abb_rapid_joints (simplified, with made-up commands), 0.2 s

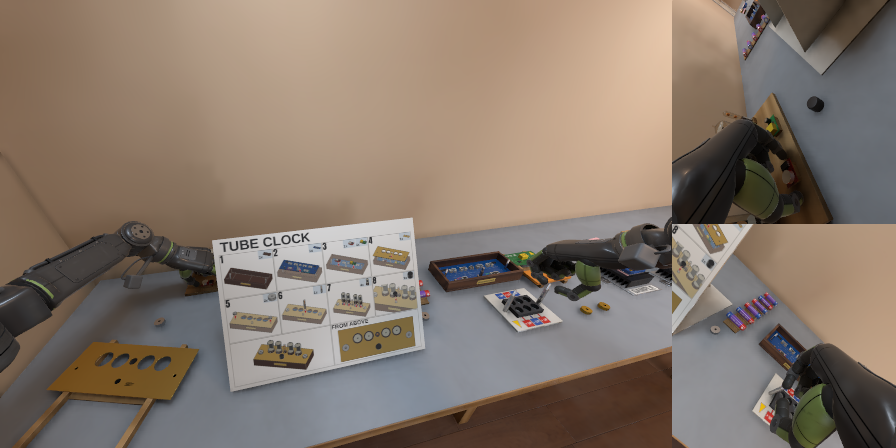R joints 84 64 -68 91 92 -70 -7, 536 -322 975, -1 0 -100, 84 55 -1, 4, tips 17 33 106, 18 61 108, 7 44 74, -10 40 66, -22 39 59. L joints 68 68 -73 60 120 -63 -89, 534 494 826, 23 12 -96, -44 90 1, 28, tips 15 -17 124, 15 -76 125, 6 -44 74, -10 -40 66, -22 -39 60. Torso joints 343. Base. Camera 110 20 1335, 84 18 -52, 21 -98 0
T_ROB_R: MoveAbsJ [83.7,64.2,-68.1,91.1,92.0,-69.9,-7.3], v10, fine, tool0;
T_ROB_R: g_MoveTo 4.1;
T_ROB_R: Set_thumb [17.4,33.1,106.1];
T_ROB_R: Set_index [18.2,60.9,108.4];
T_ROB_R: Set_middle [6.6,43.6,74.2];
T_ROB_R: Set_ring [-9.8,40.3,65.9];
T_ROB_R: Set_little [-21.7,39.5,59.2];
T_ROB_L: MoveAbsJ [68.4,67.6,-72.8,59.6,119.6,-62.6,-89.1], v10, fine, tool0;
T_ROB_L: g_MoveTo 27.5;
T_ROB_L: Set_thumb [14.7,-17.3,124.3];
T_ROB_L: Set_index [15.0,-76.0,125.4];
T_ROB_L: Set_middle [5.9,-43.6,73.8];
T_ROB_L: Set_ring [-9.8,-40.3,65.9];
T_ROB_L: Set_little [-21.7,-38.6,59.8];
Set_torso [342.7];
Set_base [0.0,0.0,0.0];

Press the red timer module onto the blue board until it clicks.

T_ROB_R: g_MoveTo 4.2;
T_ROB_R: Set_thumb [17.4,33.0,105.7];
T_ROB_R: Set_index [18.2,60.7,108.4];
T_ROB_R: Set_middle [6.6,43.8,73.7];
T_ROB_R: Set_ring [-9.8,39.5,65.3];
T_ROB_R: Set_little [-21.5,39.5,59.1];
T_ROB_L: MoveAbsJ [68.4,67.6,-72.5,59.4,120.0,-62.9,-89.1], v10, fine, tool0;
T_ROB_L: g_MoveTo 20.1;
T_ROB_L: Set_thumb [14.7,-22.3,124.3];
T_ROB_L: Set_index [15.0,-70.2,125.6];
T_ROB_L: Set_middle [5.9,-43.7,74.0];
T_ROB_L: Set_ring [-9.8,-40.4,65.3];
T_ROB_L: Set_little [-21.5,-38.6,59.9];
Set_base [0.0,-0.1,0.0];
